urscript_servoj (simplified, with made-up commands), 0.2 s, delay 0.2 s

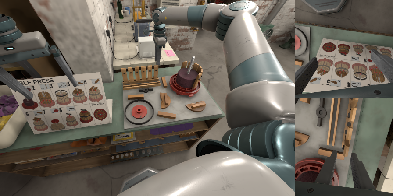R joints 107 43 -114 71 -74 83 -50, 716 -399 187, -1 0 -100, 96 -26 -1, 33. L joints 112 35 -88 111 -68 97 -103, 520 144 334, 0 0 -100, 0 100 0, 128. Torso joints 668. Base. Camera 126 -34 609, 58 -28 -76, -44 -90 0
right: servoj([1.8614, 0.7442, -1.9965, 1.2321, -1.2900, 1.4420, -0.8804])
right: rq_move(190)
left: servoj([1.9541, 0.6182, -1.5370, 1.9367, -1.1885, 1.6944, -1.7939])
left: rq_move(0)
set_torso([0.668])
set_base([0.000, 0.000, 0.0000])

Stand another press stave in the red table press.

right: servoj([1.8483, 0.7317, -1.9934, 1.2149, -1.2947, 1.4264, -0.8703])
set_base([0.000, 0.000, -0.0002])
